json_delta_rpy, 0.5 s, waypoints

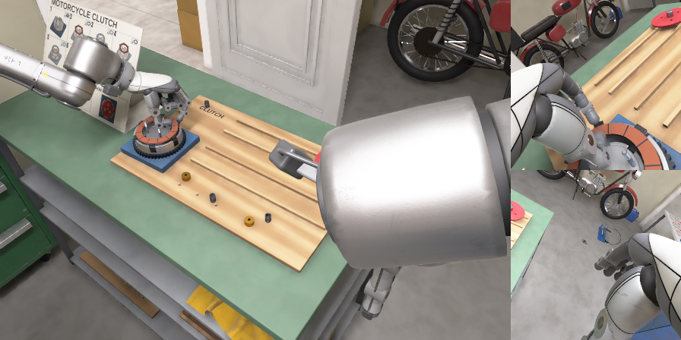R 535 -318 304, 0 0 -100, 100 0 0, 104, tips 9 -10 133, 25 112 135, 7 113 135, -11 113 131. L 618 315 69, 10 -19 -98, -98 15 -12, 3, tips 17 -37 122, 19 -66 124, 7 -48 71, -11 -46 63. Camera 283 -391 659, 45 55 -71, 76 -65 -2

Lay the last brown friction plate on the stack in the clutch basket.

{"right": {"position": {"x": 0.2, "y": 0.3, "z": 0.0}}, "left": {"position": {"x": 0.2, "y": -0.4, "z": -8.6}, "rotation": {"roll": -0.1, "pitch": -0.7, "yaw": -0.5}, "grip": 0.00, "thumb": {"thumb_x": 0.3, "thumb_y": -4.6, "thumb_z": -1.8}, "index": {"index_x": 0.8, "index_y": 5.0, "index_z": -2.0}, "middle": {"middle_x": 0.0, "middle_y": -1.0, "middle_z": 0.1}, "ring": {"ring_x": 0.0, "ring_y": 0.5, "ring_z": 0.5}}}
